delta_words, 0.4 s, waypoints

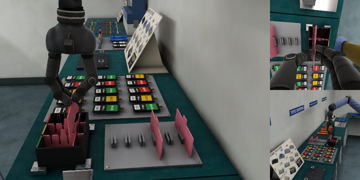R -156 267 600, -8 100 0, -99 -8 -9, 0, tips 0 -10 176, 15 9 177, -15 9 177. Camera 416, 0 39 92, 100 0 0

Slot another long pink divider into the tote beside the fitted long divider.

R left 17 down 2 near 2 tipleft 1t500516492i500488494m500488494
